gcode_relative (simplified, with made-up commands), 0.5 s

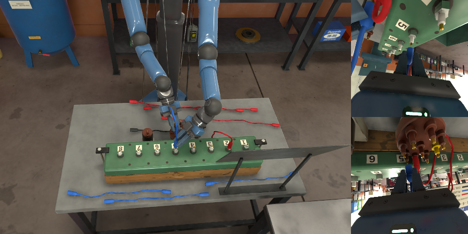R 657 177 978, 58 42 -70, -58 82 1, 18. L 762 206 1023, 45 -55 -71, 76 65 -1, 17. Base. Camera 1406 258 2038, -61 -7 -79, -18 98 5

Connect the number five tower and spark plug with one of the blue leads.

T1 G91 G1 X-0.4 Y-2.9 Z-14.1 A2.8 B0.6 C0.0 S0.0
T2 G91 G1 X-1.8 Y1.3 Z-14.7 A0.9 B0.6 C0.5 S0.0
